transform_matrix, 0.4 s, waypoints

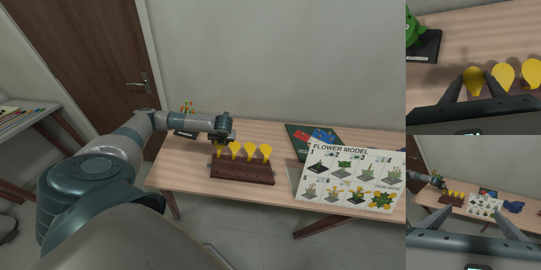R 352 -359 1479, 63 46 -62, 60 -80 2, 128. L 590 313 933, 38 23 -89, 53 -85 0, 64. Base. Head 39 44. Camera 117 51 1514, 55 46 -70, 63 -77 0
right matrix: 0.487 0.604 0.631 0.352 0.391 -0.796 0.462 -0.359 0.781 0.022 -0.624 1.479; gripper: 0.128
left matrix: 0.760 0.525 0.383 0.590 0.471 -0.851 0.234 0.313 0.449 0.003 -0.894 0.933; gripper: 0.064
base: 0.000 0.000 0.000
head: 0.686 0.769

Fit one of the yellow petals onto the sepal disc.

right matrix: 0.486 0.604 0.632 0.352 0.391 -0.796 0.461 -0.360 0.782 0.023 -0.623 1.479
left matrix: 0.756 0.532 0.381 0.594 0.477 -0.846 0.237 0.323 0.449 0.002 -0.894 0.983; gripper: 0.060
